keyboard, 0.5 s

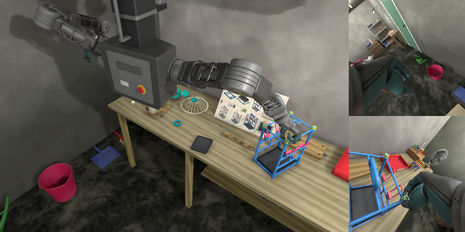R 511 783 763, 0 100 1, 94 1 -33, 10, tips 15 34 124, 23 58 124, 6 60 125, -10 41 61. L -545 625 1367, -1 100 0, 77 1 63, 26, tips 15 -26 124, 24 -68 126, 6 -67 125, -10 -40 66. Base. Camera 1078, -2 63 78, 100 3 0

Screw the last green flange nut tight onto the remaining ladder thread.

R> d2 w1 e59 x10 ring 0 1 -3
